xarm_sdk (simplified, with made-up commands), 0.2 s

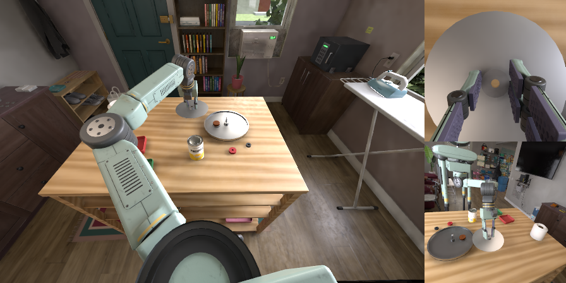R 926 -36 95, 39 -7 -92, -17 -99 0, 31. Base. Camera 235 -15 521, 67 -13 -73, -19 -98 0
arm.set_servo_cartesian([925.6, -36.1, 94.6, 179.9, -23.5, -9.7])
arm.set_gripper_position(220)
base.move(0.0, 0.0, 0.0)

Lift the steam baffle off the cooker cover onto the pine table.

arm.set_servo_cartesian([941.6, -11.7, 61.6, 179.9, -23.5, -7.2])
arm.set_gripper_position(165)
base.move(-0.1, 0.2, 0.0)
